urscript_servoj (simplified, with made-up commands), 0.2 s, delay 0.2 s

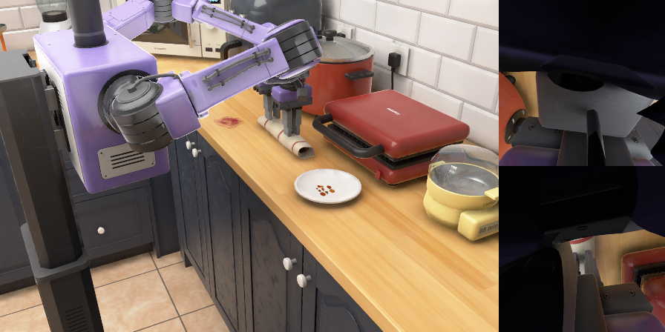R joints 108 11 62 80 -42 -84 2, 528 -7 45, 0 0 -100, 99 -11 0, 14. L joints 109 26 64 90 -47 -87 -14, 531 96 55, 0 0 -100, -99 11 0, 14. Torso joints 768. Base. Camera -163 -1042 606, 42 78 -47, 87 -49 -3
right: servoj([1.8912, 0.1849, 1.0906, 1.3952, -0.7409, -1.4702, 0.0306])
right: rq_move(217)
left: servoj([1.9042, 0.4605, 1.1141, 1.5673, -0.8178, -1.5192, -0.2476])
left: rq_move(217)
set_torso([0.768])
set_base([0.000, 0.000, 0.0000])

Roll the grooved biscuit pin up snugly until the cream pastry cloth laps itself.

right: servoj([1.8745, 0.1605, 1.0925, 1.2994, -0.7133, -1.5002, -0.0233])
left: servoj([1.8825, 0.4437, 1.1080, 1.5357, -0.8295, -1.5035, -0.2666])
set_base([0.000, 0.000, -0.0001])
